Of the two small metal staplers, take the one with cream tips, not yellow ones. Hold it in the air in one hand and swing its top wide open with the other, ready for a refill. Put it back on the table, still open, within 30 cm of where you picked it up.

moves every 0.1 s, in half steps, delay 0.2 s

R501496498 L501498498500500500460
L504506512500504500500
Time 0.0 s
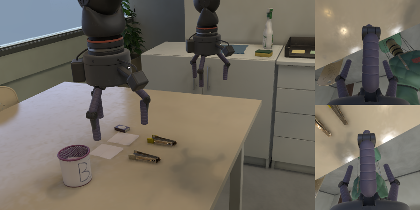C521 R533584516500600500541500591102e603476489 L474569404500600500541500591102e540473357

L506520532500512500500
L510538560500522500500
L513556586500530500500
L516566601500536500500
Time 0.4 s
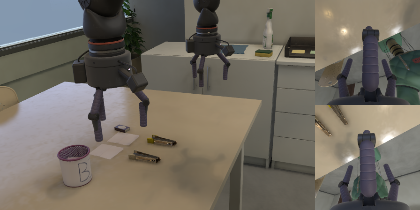C521 R533584516500600500541500591102e603476489 L475570407500600500544500590088e539473358

L517570606500538500500
L518570609502538501500
L518572609502538501500
L518572609502538501500
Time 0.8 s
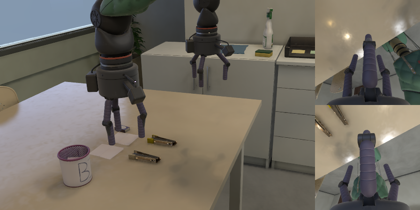C521 R533584516500600500541500591102e603476489 L477583425501600499563500578062e534482372

L518572609502540501500
L516572608502540501500
L516572608502540501500
L516572608502538501500
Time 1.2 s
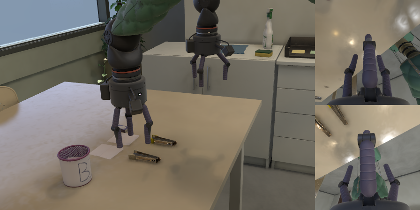C521 R533584516500600500541500591102e603476489 L479595443501600499578500562062e530492386

L518572609502538501500
L518572609502536501500
L518572609502536501500
L516572608502536501500
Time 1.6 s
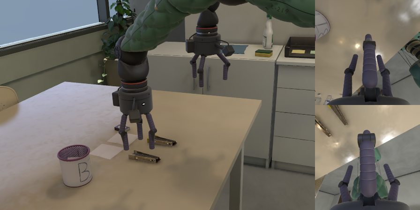C521 R533584516500600500541500591102e603476489 L482607462501600499590500544062e530506400

L516572608502536501500
L514566600502534501500
L513556586502528501500
L510538560503520502500
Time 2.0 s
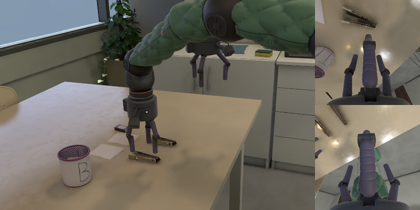C521 R533584516500600500541500591102e603476489 L484619479501600499597500525062e532525415

L506520532
hold
hold
L502498497
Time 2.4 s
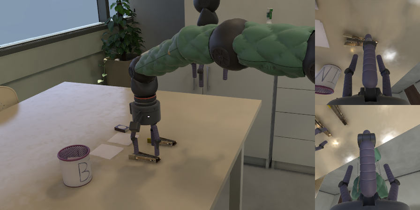C521 R533584516500600500541500591102e603476489 L485625487500600500599500516062e535535420

L502498497500500500500
hold
hold
hold
hold
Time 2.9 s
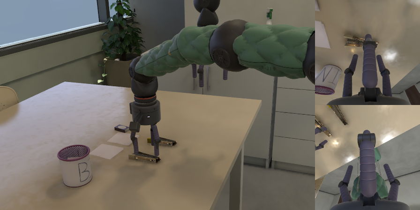C521 R533584516500600500541500591102e603476489 L485625488500600500599500516062e536536421

hold
L501494494
L502492492
hold
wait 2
